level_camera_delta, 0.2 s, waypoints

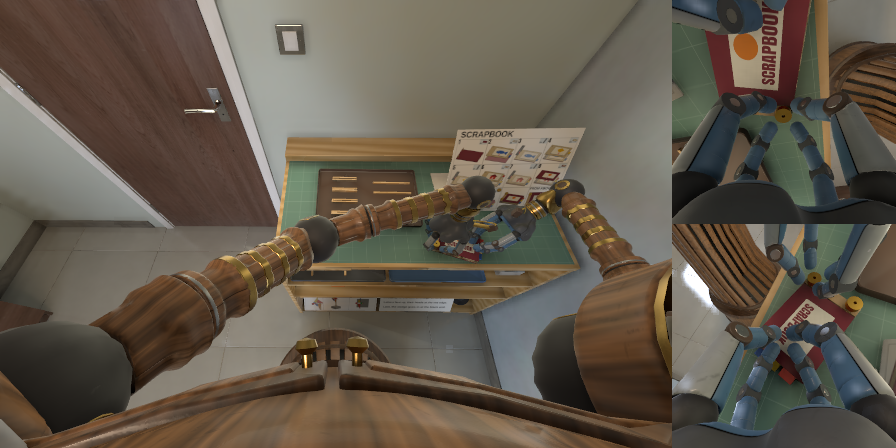R 480 807 385, -71 65 -28, 17 54 83, 19, tips 0 -18 179, 18 -1 179, 1 20 179, -20 -2 179. L 346 804 389, 0 100 0, 53 0 -85, 34, tips 0 26 179, 27 0 179, 0 -27 179, -27 0 179. Base. Camera 849, 0 87 50, 100 0 0

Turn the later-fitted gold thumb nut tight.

R499506500500500500511i500500500m495512504r486509506 L500501500500450500499i501500500m500499500r500500500 B500500500
